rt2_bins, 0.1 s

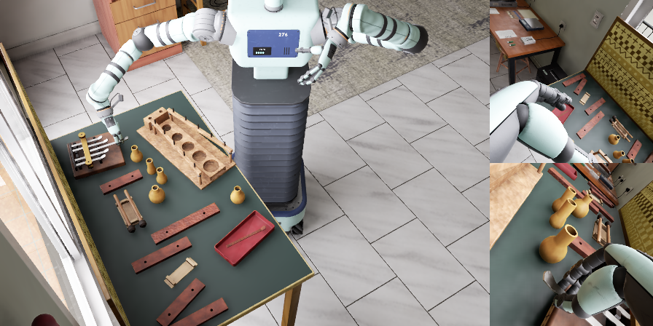R 248 -605 54, -1 9 -100, 93 37 3, 6, tips 13 28 105, 18 46 106, 3 46 106. L 425 60 584, -16 -86 -49, -91 -7 41, 81, tips 13 10 103, 18 -89 104, 3 -89 105. Base. Camera 1551 -84 1535, -62 -1 -78, -1 100 -1

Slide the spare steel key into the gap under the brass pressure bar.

0 129 125 127 123 126 128 255 128 128 128 128 128 128 128 128 128 128 128 128 128 128 128 0 128 128 128 128 128 128 128 128 128 128 128 128
